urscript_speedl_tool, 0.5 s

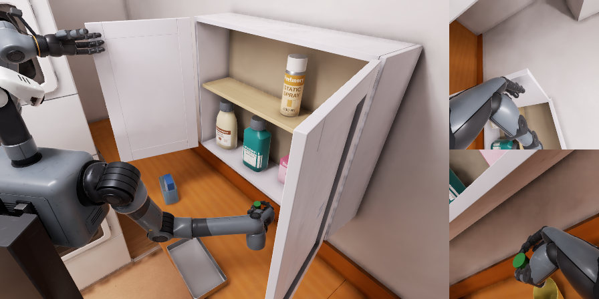R 155 884 858, -32 33 89, 94 0 34, 15, tips 16 23 123, 25 66 125, 6 45 63, -14 43 56. L -432 178 927, 98 -15 15, 9 -36 -93, 96, tips 17 13 122, 29 -106 123, 6 -107 125, -18 -107 121. Camera 1910, 0 56 83, 100 0 0

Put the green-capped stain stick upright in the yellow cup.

speedl(in_tool([-0.126, -0.009, 0.040, 0.07, -0.13, 0.18]), a=5) # right
rq_move(253) # right
set_thumb([0.000, 0.000, 0.000]) # right
set_index([0.000, 0.000, 0.000]) # right
set_middle([0.000, 0.000, 0.000]) # right
set_ring([0.000, 0.000, 0.000]) # right
speedl(in_tool([0.000, 0.000, 0.000, 0.00, 0.00, 0.00]), a=5) # left
rq_move(0) # left
set_thumb([0.000, 0.000, 0.000]) # left
set_index([0.000, 0.000, 0.000]) # left
set_middle([0.000, 0.000, 0.000]) # left
set_ring([0.000, 0.000, 0.000]) # left
